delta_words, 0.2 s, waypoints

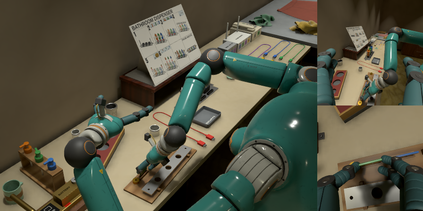R -48 915 991, -44 85 29, 67 10 74, 36, tips 0 -27 145, 12 29 147, -12 23 145. L -96 547 843, 34 7 94, 94 -5 -33, 126, tips 0 75 145, 12 -74 147, -12 -74 147. Base. Camera 969, 0 54 84, 100 0 0

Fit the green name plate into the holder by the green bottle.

R up 19 away 5 tipaway 0 close 15t500505499i500493498m500499500 L right 0 B501500500
